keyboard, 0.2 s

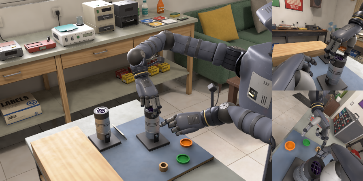R 33 647 1055, 0 100 0, 39 0 -92, 53, tips 15 12 124, 24 81 125, 6 81 125, -10 40 62, -21 40 56. L 114 667 977, -38 68 62, 92 19 35, 58, tips 15 3 124, 15 -97 126, 6 -44 74, -10 -41 66, -21 -39 60. Camera 814, -2 47 88, 100 5 0

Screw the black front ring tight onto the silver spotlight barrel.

R> e20 x15 ring 0 0 -2 little 1 1 -1
